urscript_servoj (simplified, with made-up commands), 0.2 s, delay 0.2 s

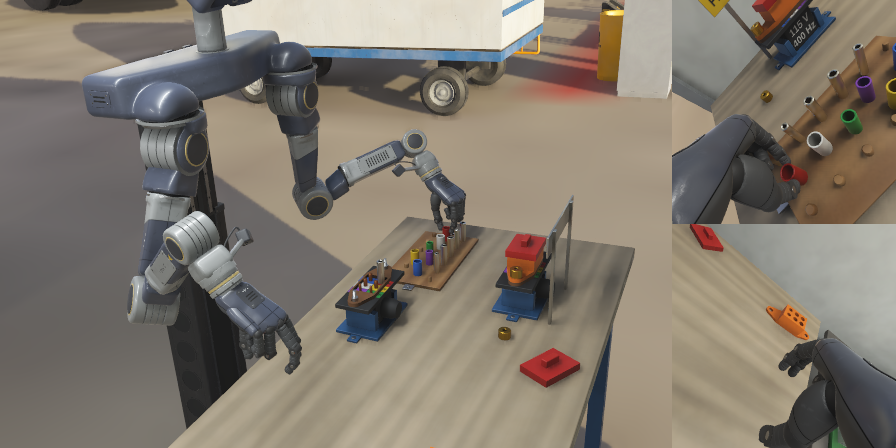R joints 89 25 -51 116 40 -95 -20, 383 -392 1007, 0 0 -100, 100 1 0, 69, tips 15 5 125, 24 88 126, 6 89 126, -10 40 66, -21 39 60. L joints 90 16 -44 96 43 -85 -54, 383 427 896, 1 0 -100, -97 24 -1, 9, tips 15 -29 125, 15 -62 126, 7 -43 74, -10 -40 66, -22 -39 59. Torso joints 667. Base. Camera 992 -1176 1668, -47 79 -40, 87 48 -7
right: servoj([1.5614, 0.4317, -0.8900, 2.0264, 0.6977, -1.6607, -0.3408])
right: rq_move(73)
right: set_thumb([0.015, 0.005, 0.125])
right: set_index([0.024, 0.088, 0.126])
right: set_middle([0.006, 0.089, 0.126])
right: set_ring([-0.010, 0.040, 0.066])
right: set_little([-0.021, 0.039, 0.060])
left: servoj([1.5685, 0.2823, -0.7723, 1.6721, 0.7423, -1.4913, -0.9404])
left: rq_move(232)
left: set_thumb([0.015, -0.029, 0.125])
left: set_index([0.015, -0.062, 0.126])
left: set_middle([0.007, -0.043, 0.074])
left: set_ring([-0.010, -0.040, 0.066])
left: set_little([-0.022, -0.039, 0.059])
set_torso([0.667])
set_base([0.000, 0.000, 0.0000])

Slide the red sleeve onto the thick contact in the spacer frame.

right: rq_move(71)
right: set_index([0.024, 0.089, 0.126])
right: set_little([-0.022, 0.039, 0.060])
left: servoj([1.5665, 0.2855, -0.7708, 1.6806, 0.7433, -1.4992, -0.9324])
left: rq_move(255)
left: set_thumb([0.017, -0.042, 0.120])
left: set_index([0.017, -0.050, 0.122])
left: set_middle([0.007, -0.043, 0.071])
left: set_ring([-0.010, -0.040, 0.063])
left: set_little([-0.021, -0.039, 0.057])
